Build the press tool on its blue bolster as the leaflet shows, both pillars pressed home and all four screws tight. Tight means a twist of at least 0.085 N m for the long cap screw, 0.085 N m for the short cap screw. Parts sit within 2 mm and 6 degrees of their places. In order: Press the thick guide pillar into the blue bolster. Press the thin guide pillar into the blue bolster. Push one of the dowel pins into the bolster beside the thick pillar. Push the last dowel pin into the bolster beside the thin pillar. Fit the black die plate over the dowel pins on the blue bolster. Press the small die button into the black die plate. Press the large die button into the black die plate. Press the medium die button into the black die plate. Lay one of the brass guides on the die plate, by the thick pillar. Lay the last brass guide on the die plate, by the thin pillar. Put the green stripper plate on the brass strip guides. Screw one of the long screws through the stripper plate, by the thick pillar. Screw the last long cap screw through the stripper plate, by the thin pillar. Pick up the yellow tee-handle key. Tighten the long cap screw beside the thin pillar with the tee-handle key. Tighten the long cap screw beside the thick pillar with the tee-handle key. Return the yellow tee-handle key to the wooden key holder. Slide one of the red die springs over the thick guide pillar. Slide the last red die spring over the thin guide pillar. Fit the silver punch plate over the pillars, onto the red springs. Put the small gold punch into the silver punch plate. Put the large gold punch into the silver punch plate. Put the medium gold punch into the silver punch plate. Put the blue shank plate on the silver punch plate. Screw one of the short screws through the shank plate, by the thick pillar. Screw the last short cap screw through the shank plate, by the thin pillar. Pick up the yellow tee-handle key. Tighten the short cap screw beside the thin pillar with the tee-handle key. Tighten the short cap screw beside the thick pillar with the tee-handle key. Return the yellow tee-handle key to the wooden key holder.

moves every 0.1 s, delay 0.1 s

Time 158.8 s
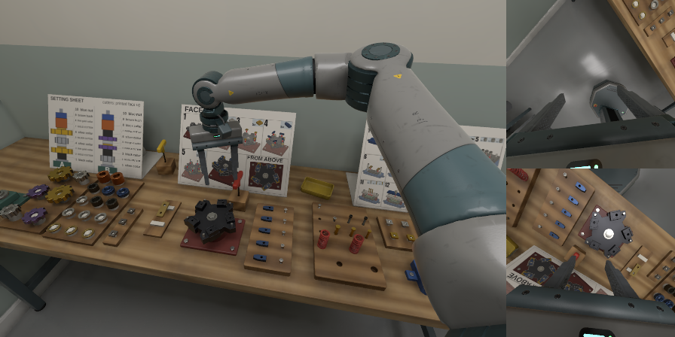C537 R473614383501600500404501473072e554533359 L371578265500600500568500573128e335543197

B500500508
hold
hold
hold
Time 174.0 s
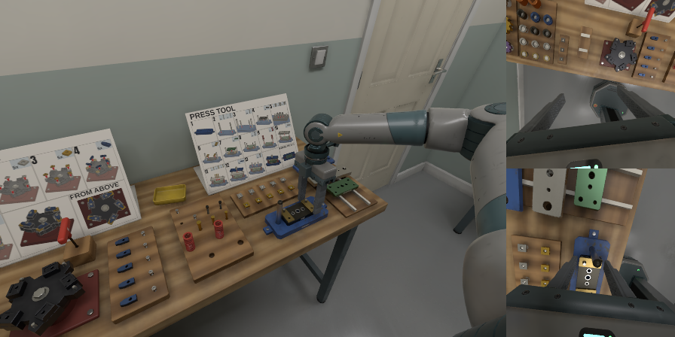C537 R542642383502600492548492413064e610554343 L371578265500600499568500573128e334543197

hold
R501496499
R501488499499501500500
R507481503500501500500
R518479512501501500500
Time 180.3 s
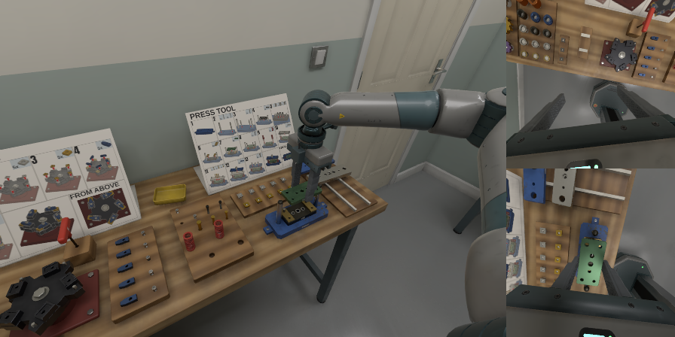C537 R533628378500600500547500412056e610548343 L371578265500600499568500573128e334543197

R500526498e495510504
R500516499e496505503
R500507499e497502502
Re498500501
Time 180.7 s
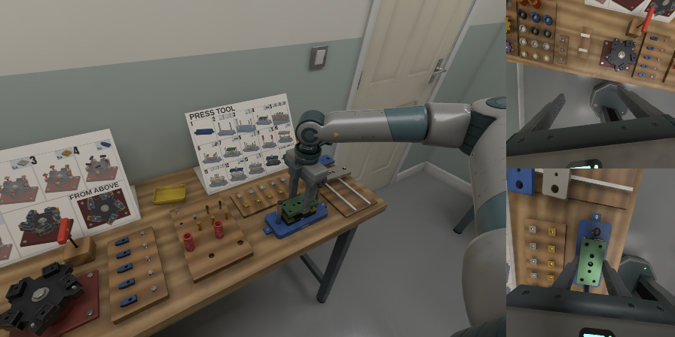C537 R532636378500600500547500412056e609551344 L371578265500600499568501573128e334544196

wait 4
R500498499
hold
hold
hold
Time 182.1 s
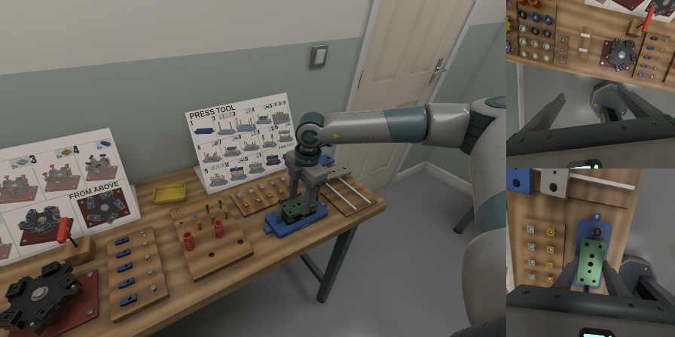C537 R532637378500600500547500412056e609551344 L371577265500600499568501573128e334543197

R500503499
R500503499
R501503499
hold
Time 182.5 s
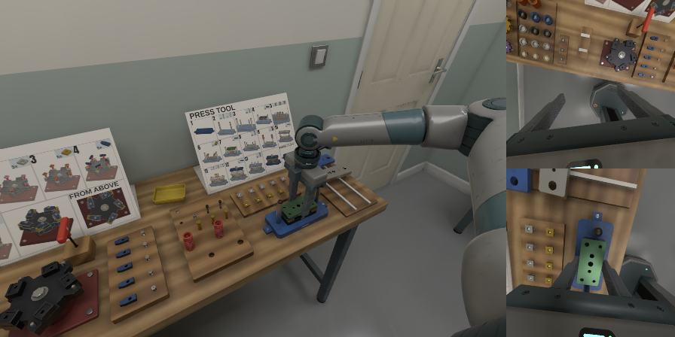C537 R532639378500600500548500412056e608552344 L371577265500600499568501573128e334543197

hold
hold
R500499499500500500510
R500499499500500500508
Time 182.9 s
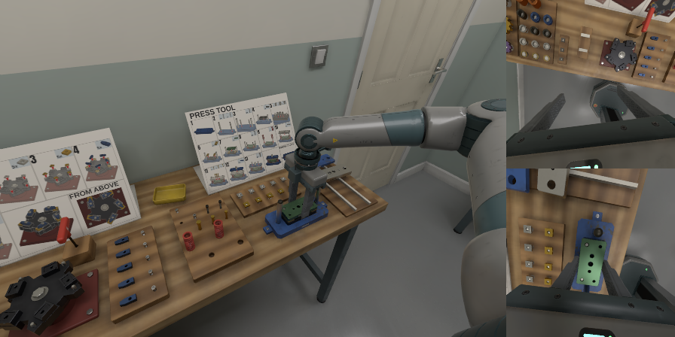C537 R532640378500600500548500412064e608552344 L371577265500600499568500573128e334543197

hold
hold
R501498499
R501489499
R499477499
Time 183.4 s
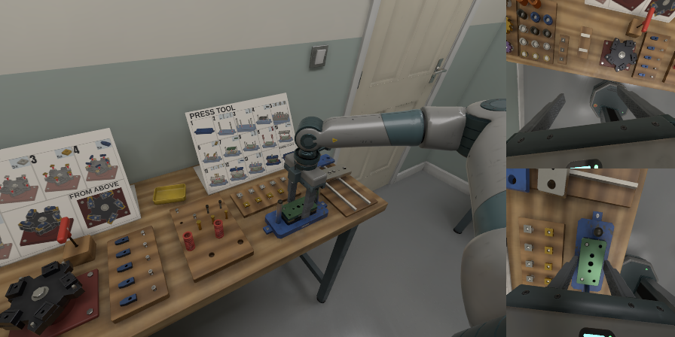C537 R532639378500600500548500412064e609552344 L371578265500600499568500573128e334543197

R490463500
R479454501
R468449502e475476513
R461451503499500500460e467474516
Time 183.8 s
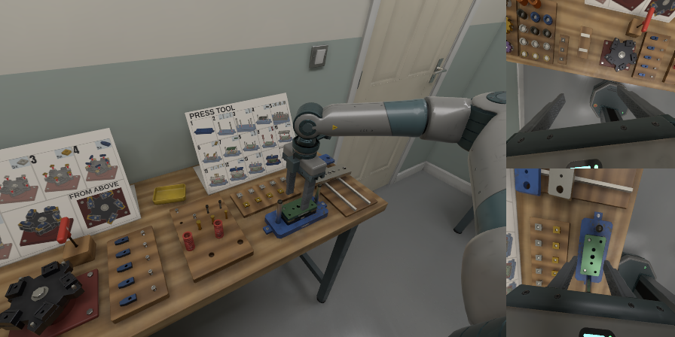C537 R528626378500600500548500412064e604546346 L371577265500600499568501573128e334543197

R452465504500500500460e456479520
R445482505500500500460e449488522
R440500505e443497523
R439511505e441501521
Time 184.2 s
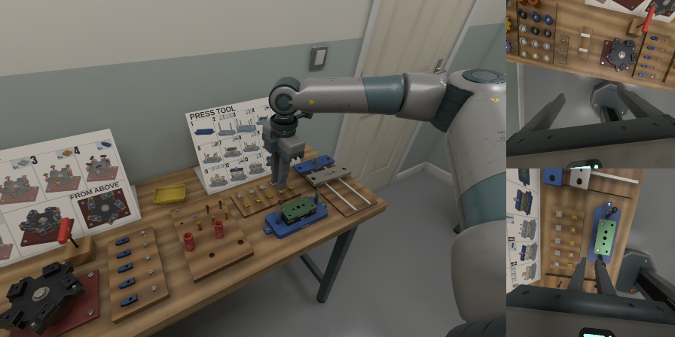C537 R510616380500600500548500412022e587541354 L371578265500600499568501573128e334543197

R440518505
R441522505
R442524505
R445525505
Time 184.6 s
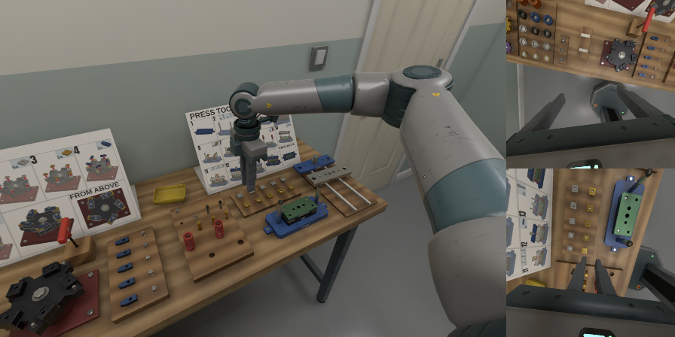C537 R488622382501600500548499412022e566544360 L371578265500600499568501573128e334543197

R454523504
R466521503
R480516502
R490512501
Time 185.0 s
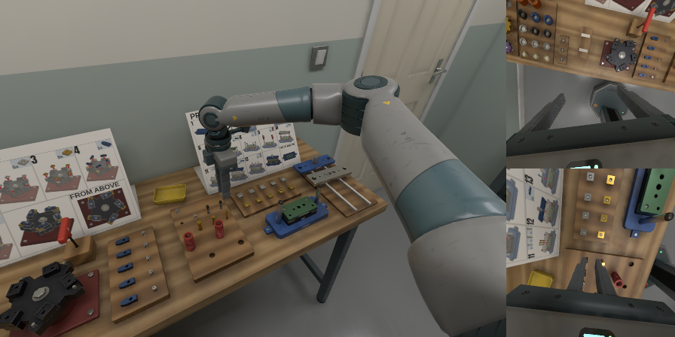C537 R472631384501600499548499412022e552549362 L371578265500600499568500573128e334543197

R496507500
hold
hold
hold
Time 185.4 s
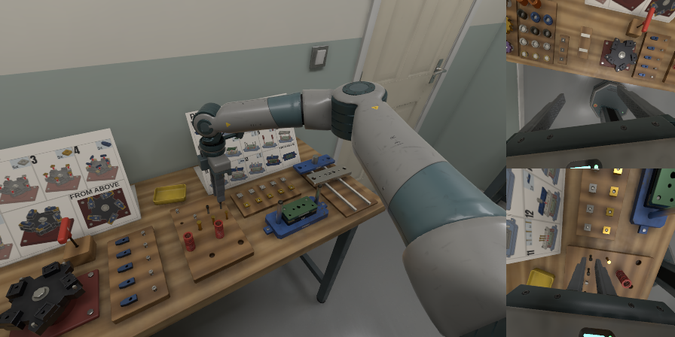C537 R470634384500600500548500412022e551550362 L371578265500600499568500573128e334543197

hold
hold
R502499500
hold
R502499500
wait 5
R502505499
R502511499
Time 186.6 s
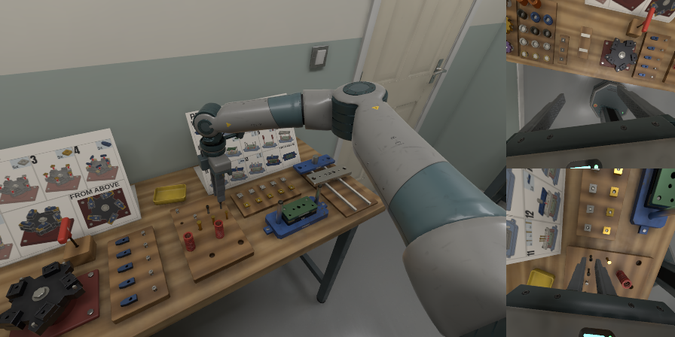C537 R470634384500600500548500412022e551550362 L371578265500600499568500573128e334543197

R502514499
R502512499
R501509499
R501506499
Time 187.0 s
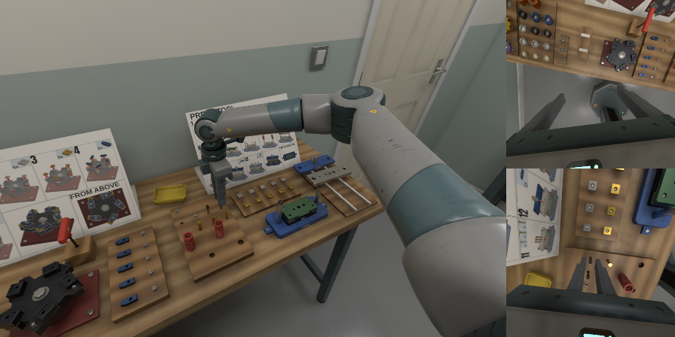C537 R470638384500600500548500412022e551553362 L371578265500600499568500573128e334543197

R501503500
hold
hold
R502499499500501500478
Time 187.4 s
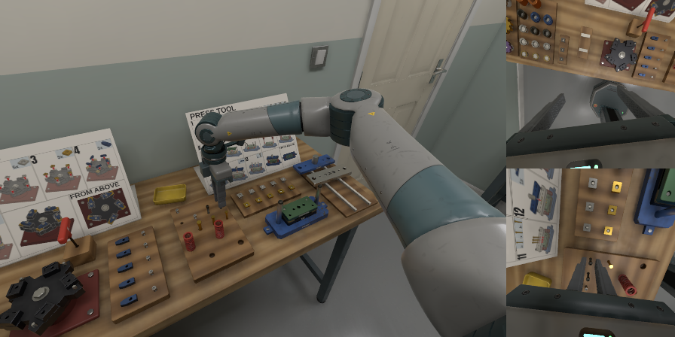C537 R470640384500600500548500412022e551554362 L371578265500600499568500573128e334543197

hold
R501499499500500500500
hold
hold
hold
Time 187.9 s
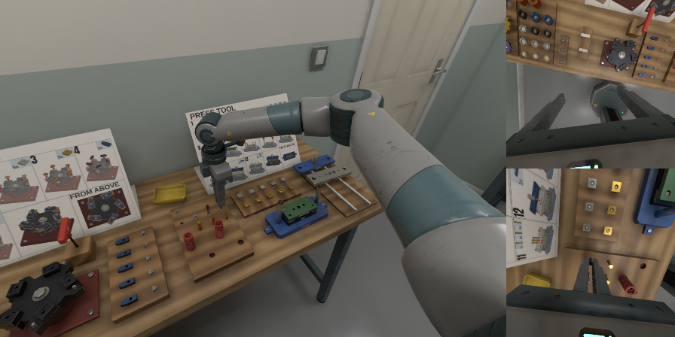C537 R470640384500600500547500412009e550554362 L371578265500600499568500573128e334543197

R502486499
R504472499500498500500
R515460496500486500500e516477498
R529459492500473500500e529477497
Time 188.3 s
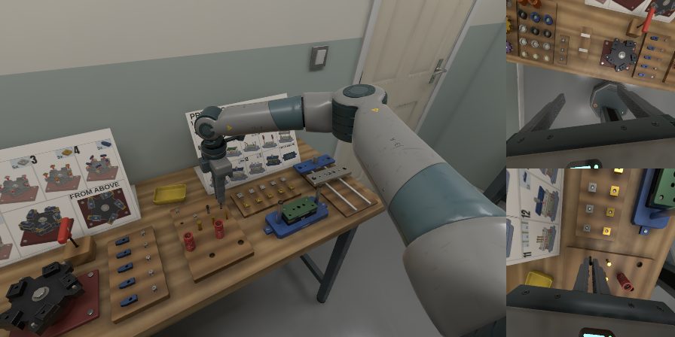C537 R472632384500600500552500415009e553549361 L371578265500600499568500573128e334543196

R542461488499461500500e542480495
R549465487499454500500e548485493
R553469486499451500500e549489491
R553471485499450500500e551489488
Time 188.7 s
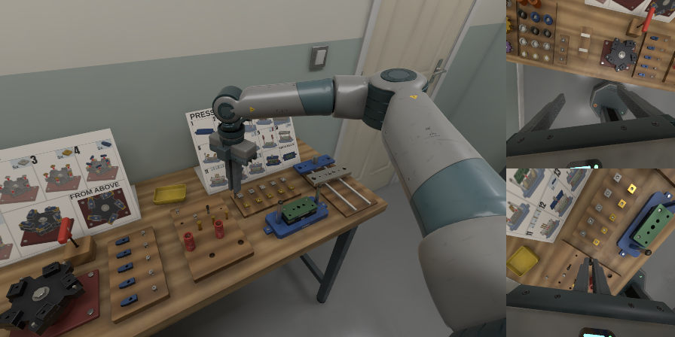C537 R487619380499600500588501453009e570543359 L371578265500600499568500573128e334543197

R553471485500450499500
R552471485500449499500
R553474485500449499500
R553480486499450499500
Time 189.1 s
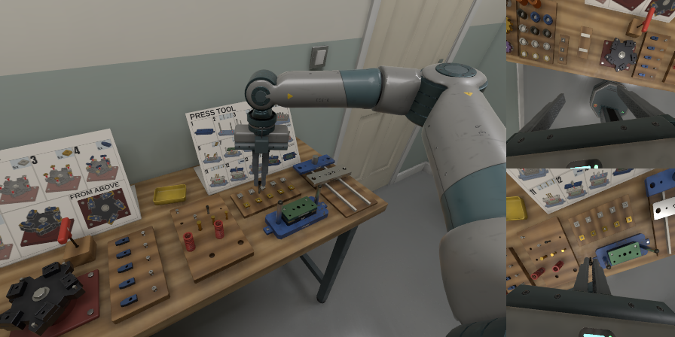C537 R506609374499600501599500515009e589540353 L371578265500600499568500573128e334544197

R551493486499452499500
R546509487499455500500e540511481
R535529490500466500500
R522542494500479500500
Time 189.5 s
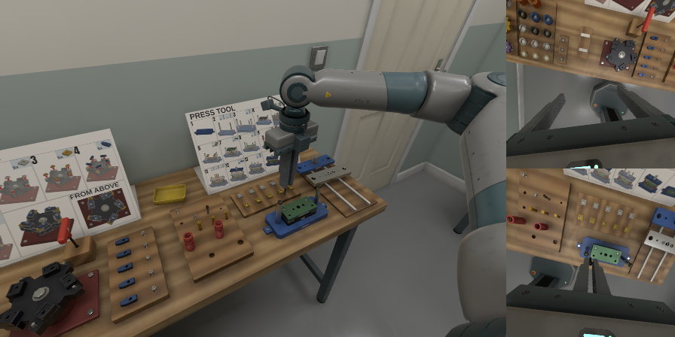C537 R522611370499600500576501565009e605543346 L371578265500600499568500573128e334544197

R510542497500490499500
R504535498
R501524499
R501516498
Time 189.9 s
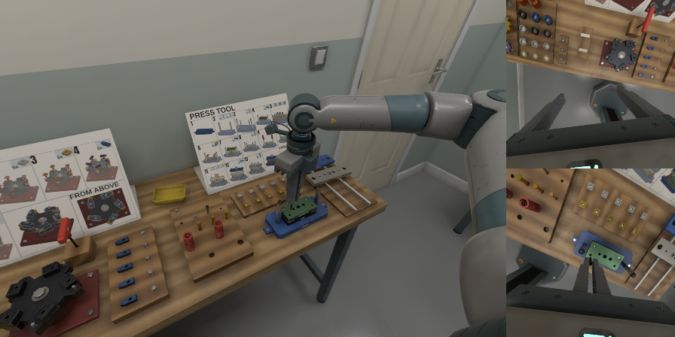C537 R525624369500600500570500571009e606550346 L371578265500600499568500573128e334543197

R501508499
hold
hold
hold
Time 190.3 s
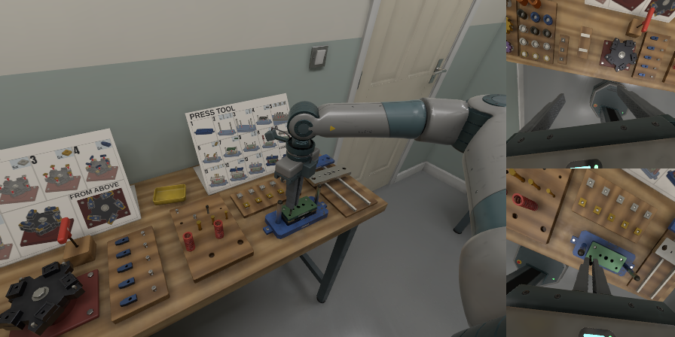C537 R525627369500600500570500571009e606551346 L371578265500600499568500573128e334543197

hold
hold
R500499499
R499499499
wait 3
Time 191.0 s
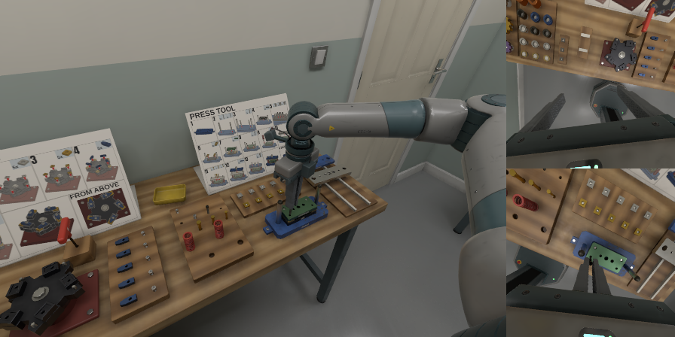C537 R525627369500600500570500571009e606551346 L371578265500600499568500573128e334543197

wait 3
R501500499
R501502500
R501503500
R501505500
R500505499
R500505499
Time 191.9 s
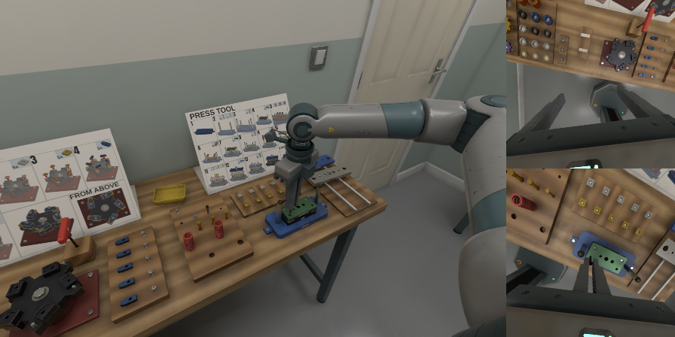C537 R525628369500600500570500571009e606552346 L371578265500600499568500573128e334543197

R500505499
R501505499
R501506499
R501506499e498499501
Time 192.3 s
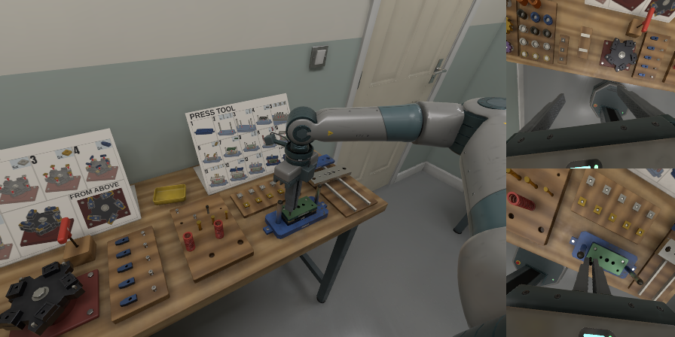C537 R525630369500600500570500571009e606553346 L371578265500600499568500573128e334543197

R501506499
R500505500
R500505500
R500505499
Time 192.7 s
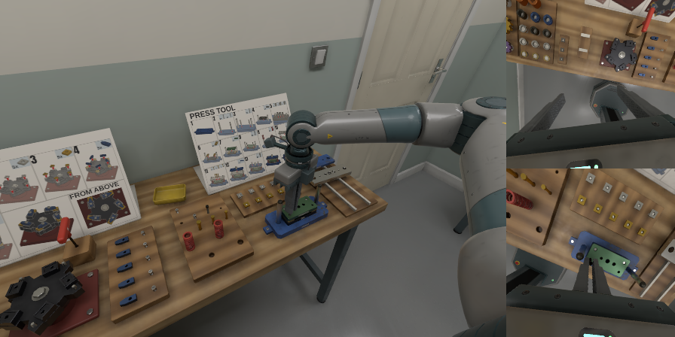C537 R525633370500600500570500571009e605552346 L371578265500600499568500573128e334543197

R501505499
R501505499
R501505499
R501505499
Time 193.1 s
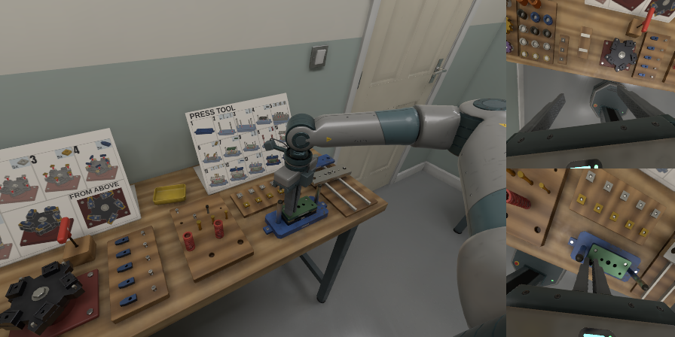C537 R525635370500600500570500571009e605553346 L371578265500600499568500573128e334543197

R500505499
R500505499
R500504500
R501502500
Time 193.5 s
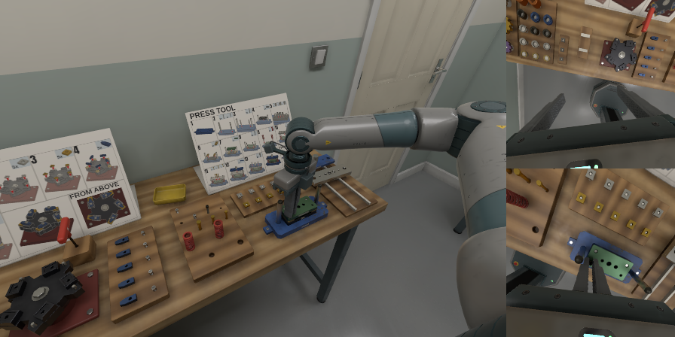C537 R525637369500600500570500571009e605554347 L371578265500600499568500573128e334543197

R501499499
hold
hold
hold
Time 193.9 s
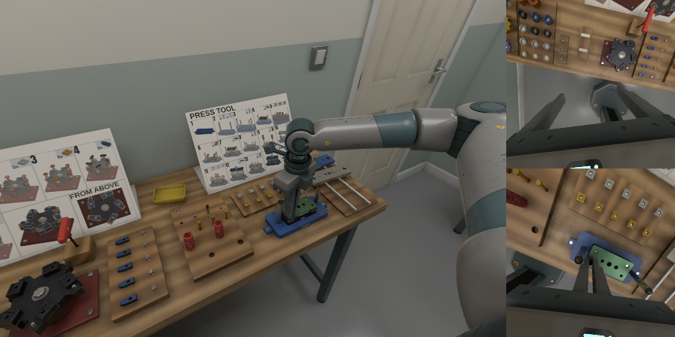C537 R525637369500600500570500571009e605554347 L371578265500600499568500573128e334543197

hold
hold
R501500499500523501500
R500500499500547501500
R500500499500563500500
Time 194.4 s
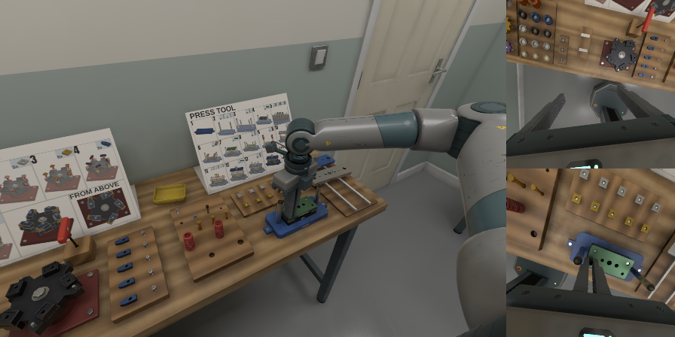C537 R525637369500600500586500551009e606555346 L371578265500600499568500573128e334543197

R501500499500566500500e498500501
R501500499500567500500
R501500499500567500500
R501500499500568500500
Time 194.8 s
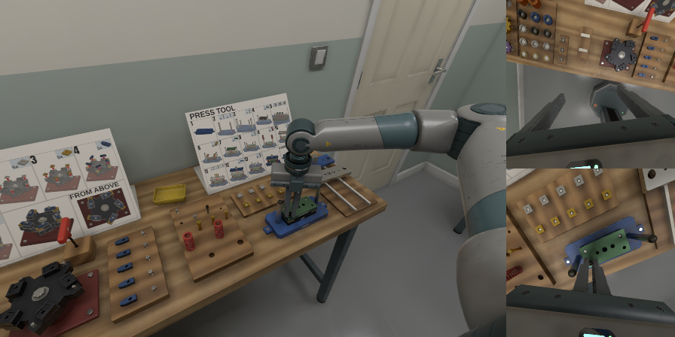C537 R525637369500600500596500471009e606555346 L371578265500600499568500573128e334543197

R500500499500568500500e498501501
R500500499500567500500
R500500499500567500500
R500500499500567500500e499502501
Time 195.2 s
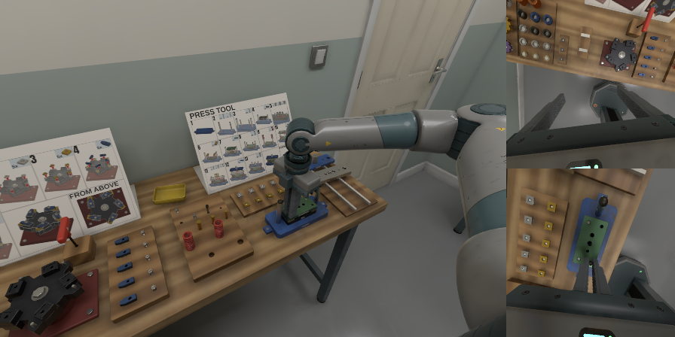C537 R525637370500600500541500409009e605555347 L371577265500600499568500573128e334543197

R500500499500568501500
R500500499500567501500e499500500
R500500499500567500500
R500500499500567500500
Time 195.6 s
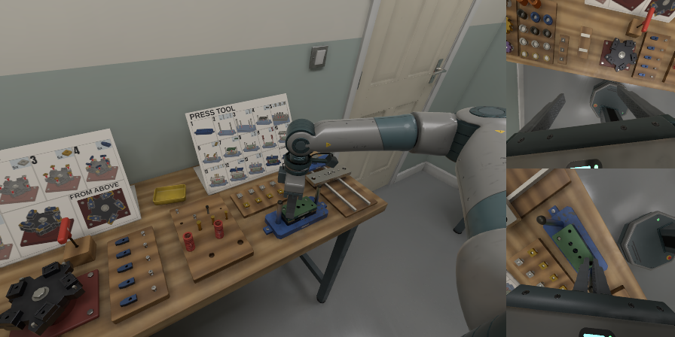C537 R525637370500600500459500409009e606556346 L371578265500600499568500573128e334544197

R500500499500568500500e499502501
R500500499500568501500
R500500499500567500500e500500501
R500500499500567500500
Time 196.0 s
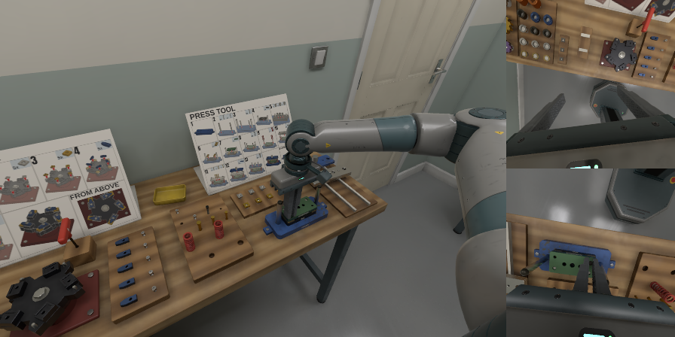C537 R525638369500600500404500471009e606557346 L371578265500600499568500573128e334544197

R500500499500567500500
R500500499500568500500e500502501
R500500499500567500500
R501500499500567500500e499500501
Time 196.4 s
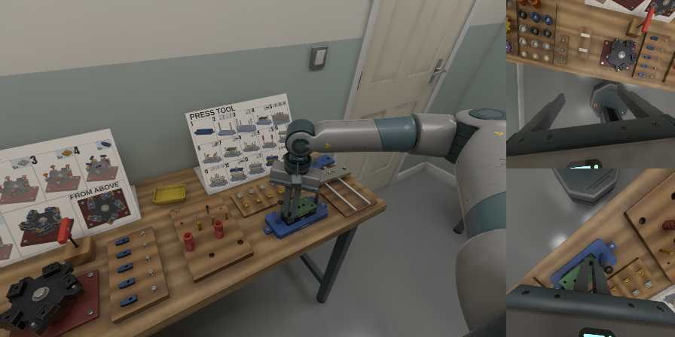C537 R525637369500600500415500553009e606557346 L371578265500600499568500573128e334543197

R501500499500567500500
R501500499500566500500
R501500499500549500500
R500500499500526500510
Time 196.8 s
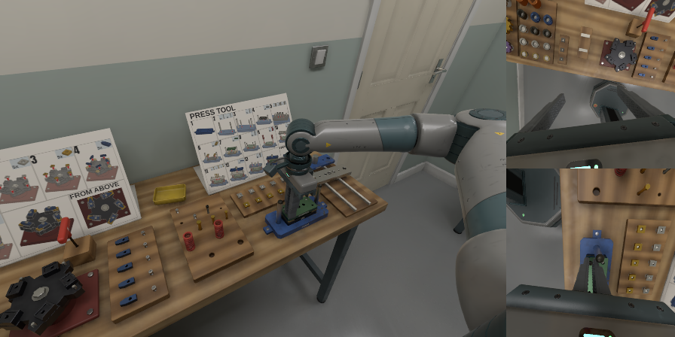C537 R525637369500600500477500597009e606558346 L371578265500600499568500573128e334543197

R500500499500508500506
hold
hold
R501499499500498500500
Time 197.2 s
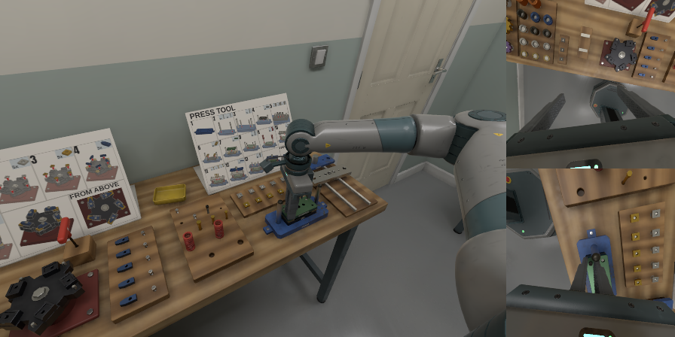C537 R524637369500600500484500599015e606558346 L371578265500600499568500573128e334543197

R501494499500482500500e500495501
R501489499500460500500e500493500
R501488500500443500500e500492500
R501493500500436500500e498496501
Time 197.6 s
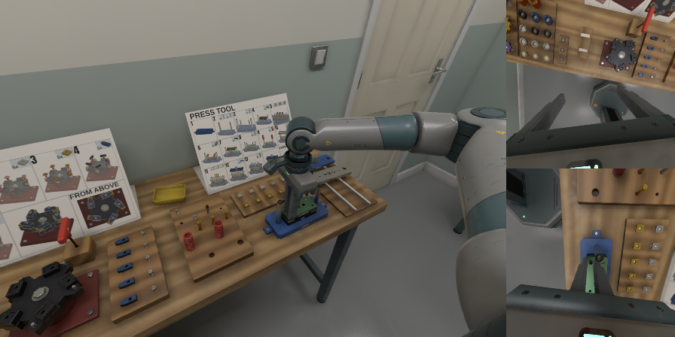C537 R525635369500600500446500584015e606556346 L371578265500600499568500573128e334543197

R500497500500435500500e499499501
R500499499500434500500
R500499499500434500500
R499500496500434501500e499498500
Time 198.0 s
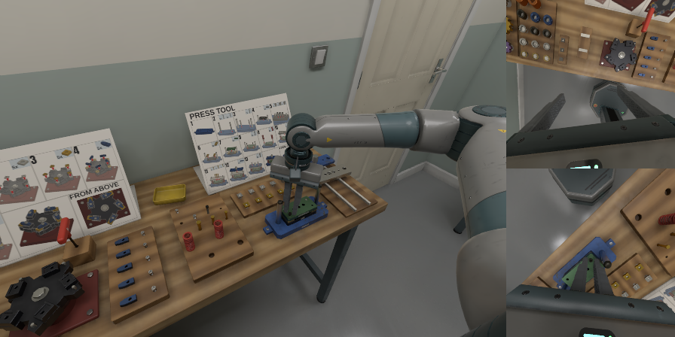C537 R525634369500600500402500518015e606556346 L371578265500600499568501573128e334543196

R500499498500435501500
R501499499500435500500
R501499500501435500500
R500500499500434500500e499500501
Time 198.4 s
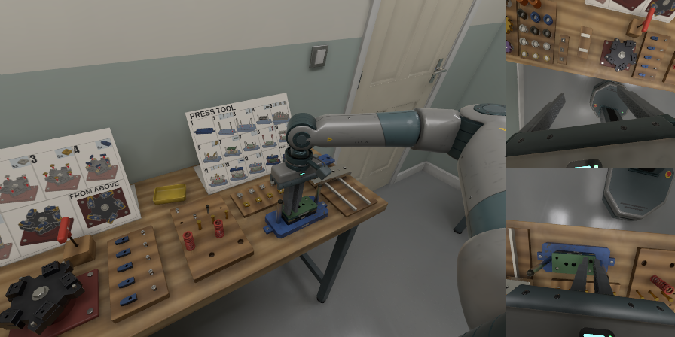C537 R525634370500600500420500440015e606555346 L371577265500600499568500573128e334543197

R500500498500434500500
R500499499500434500500
R500499499500435500500e498498501
R501499499500435500500
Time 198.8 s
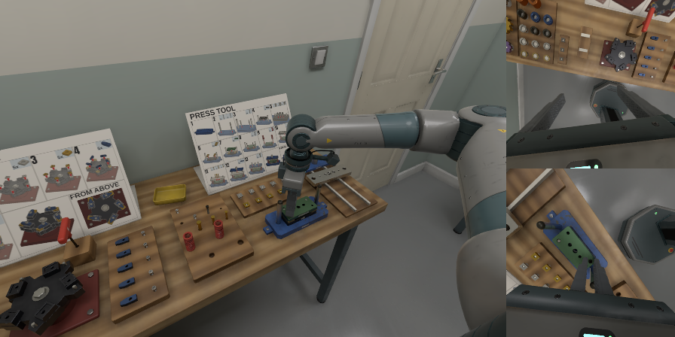C537 R525634369500600500490500401015e606556346 L371578265500600499568500573128e334543197

R501499499500435500500
R501499499500435500500e498499501
R501499499500435500500
R500499500500434501500
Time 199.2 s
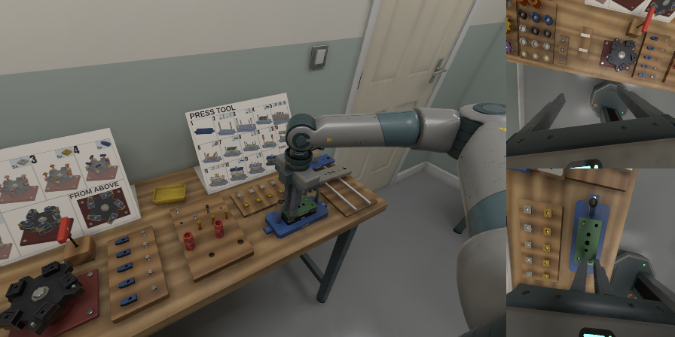C537 R525634369500600500566500425015e606555346 L371578265500600499568500573128e334543197

R500499500500434501500e500499500
R501500500500435500500
R500500497500434500500
R500504498501434500500e496502502
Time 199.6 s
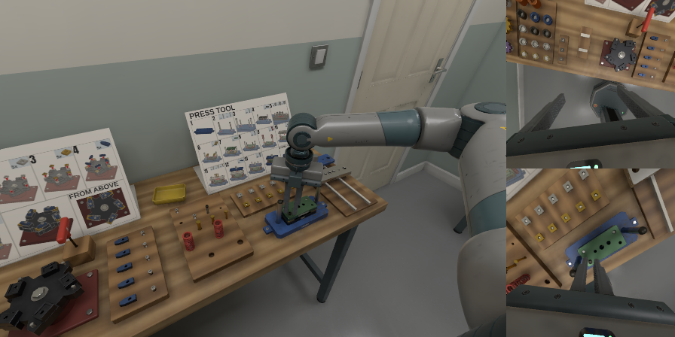C537 R525634369500600500600500497015e606555346 L371577265500600499568501573128e334543197

R500509499501433500500e496502502
R500510499501433500500e497501502
R500507499500433500500
R500503497500448500500
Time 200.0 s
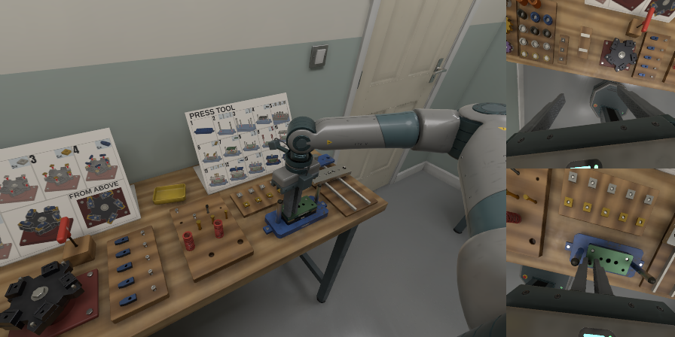C537 R524637369499600500569501572015e606555346 L371578265500600499568501573128e334543197

R500500499501471500500
R500499499501489500500
hold
hold
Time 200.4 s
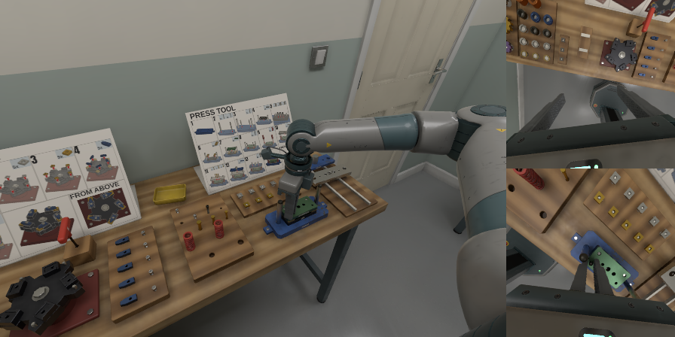C537 R524637369499600500548500588015e606556346 L371578265500600499568500573128e334543197

R501499500500501500485
R501497500
R501496499500504500500
R501496499500523500500
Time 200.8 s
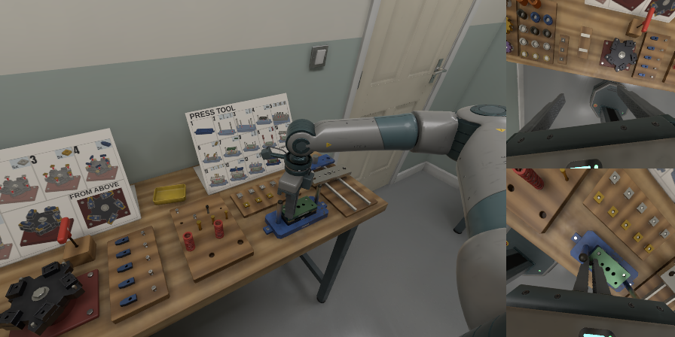C537 R525637369500600500549500587009e606556346 L371578265500600499568500573128e334543197

R501496499500544500500
R501496499500559500500e498499501
R501496499500564500500e498498501
R501496499499565500500e499499501
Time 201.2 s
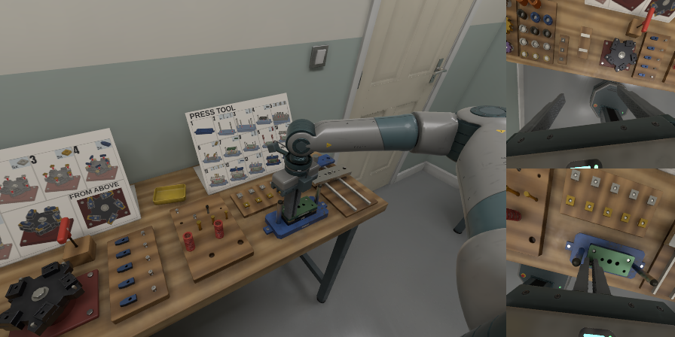C537 R525637369500600501591500541009e606556346 L371578265500600499568501573128e334543196

R501496499499565500500e498499501
R501496499500565500500e499500501
R501496499500566500500e500500500
R501496499500566500500e498501501
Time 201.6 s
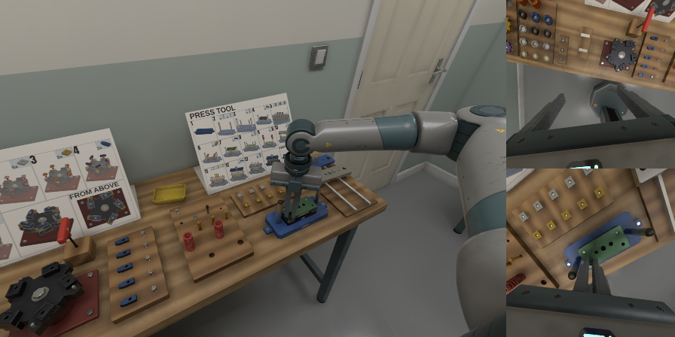C537 R525638369500600500592500461009e606556346 L371578265500600499568501573128e334543196

R501496499500566500500e498501501
R500496499500565500500e498499501
R500496499500565500500
R500496499500565500500
